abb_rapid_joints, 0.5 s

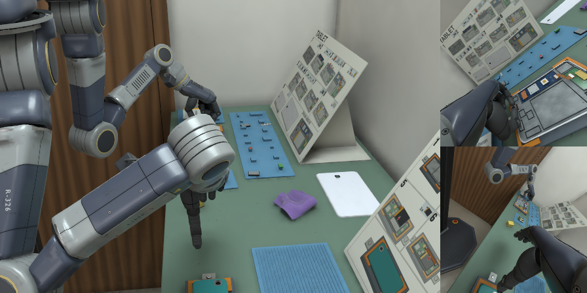R joints 82 34 -74 116 80 -105 -61, 318 -186 115, 0 9 -100, 3 100 9, 96, tips 15 -12 123, 21 106 124, 4 106 125, -13 107 122, -28 104 102. L joints 85 2 -31 112 30 -87 -46, 353 405 35, 3 0 -100, -100 -3 -3, 2, tips 18 -34 106, 18 -57 108, 7 -45 63, -10 -42 57, -22 -42 51. Torso joints 582. Base. Camera 324 -816 559, 5 90 -44, 100 -7 -3
T_ROB_R: MoveAbsJ [82.4,33.5,-74.3,115.7,80.4,-104.7,-61.4], vmax, fine, tool0;
T_ROB_R: g_MoveTo 96.0;
T_ROB_R: Set_thumb [15.0,-12.3,123.0];
T_ROB_R: Set_index [21.1,105.7,124.2];
T_ROB_R: Set_middle [3.8,106.1,125.1];
T_ROB_R: Set_ring [-12.5,106.7,121.6];
T_ROB_R: Set_little [-28.1,104.4,102.2];
T_ROB_L: MoveAbsJ [84.6,1.9,-31.5,111.6,30.4,-86.7,-45.9], vmax, fine, tool0;
T_ROB_L: g_MoveTo 1.6;
T_ROB_L: Set_thumb [17.5,-34.1,106.3];
T_ROB_L: Set_index [18.4,-56.7,108.5];
T_ROB_L: Set_middle [6.8,-44.7,63.1];
T_ROB_L: Set_ring [-9.8,-41.6,56.9];
T_ROB_L: Set_little [-21.9,-41.7,51.2];
Set_torso [581.6];
Set_base [0.0,0.0,0.0];

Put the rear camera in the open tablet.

T_ROB_R: MoveAbsJ [82.5,33.5,-74.3,115.8,80.4,-104.7,-61.5], vmax, fine, tool0;
T_ROB_R: Set_thumb [14.9,-12.0,123.1];
T_ROB_R: Set_index [21.1,105.6,124.3];
T_ROB_R: Set_middle [3.8,106.2,125.0];
T_ROB_R: Set_ring [-12.6,106.7,121.6];
T_ROB_L: MoveAbsJ [85.5,-1.9,-30.0,111.3,29.6,-85.6,-50.3], vmax, fine, tool0;
T_ROB_L: g_MoveTo 0.0;
T_ROB_L: Set_thumb [18.1,-38.6,104.0];
T_ROB_L: Set_index [19.4,-51.9,105.8];
T_ROB_L: Set_middle [6.8,-45.1,62.4];
T_ROB_L: Set_ring [-9.8,-42.4,56.1];
T_ROB_L: Set_little [-21.5,-41.7,51.2];
